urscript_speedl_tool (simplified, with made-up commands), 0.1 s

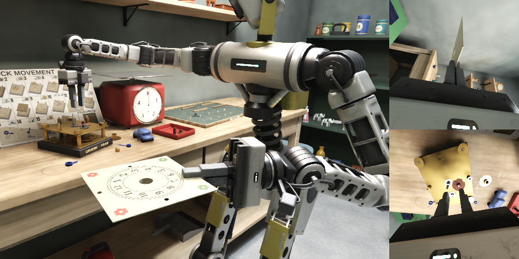R -417 207 1027, 0 100 0, 41 0 91, 24. L -1 202 431, -97 0 -24, 0 -100 0, 1. Base. Camera 370, 1 27 96, 100 -3 0

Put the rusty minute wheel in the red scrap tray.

right: speedl(in_tool([-0.020, 0.039, 0.044, 0.00, 0.00, 0.00]), a=5)
right: rq_move(199)
left: speedl(in_tool([0.000, 0.000, 0.000, 0.00, 0.00, 0.00]), a=5)
left: rq_move(255)
set_base([0.000, 0.000, 0.00])
